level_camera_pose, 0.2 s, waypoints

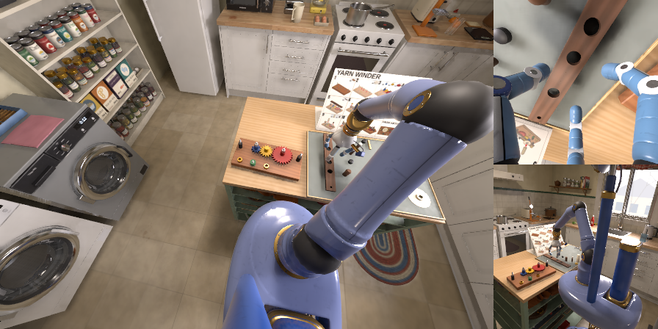R 395 630 423, 0 100 0, -98 0 18, 69, tips 0 -43 147, 37 21 146, -37 22 146. Base. Camera 712, 0 87 50, 100 0 0
R599658356500600500402500518069t500500500i500500500m500500500 B500500500

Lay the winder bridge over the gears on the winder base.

R599662356500600500402500518070
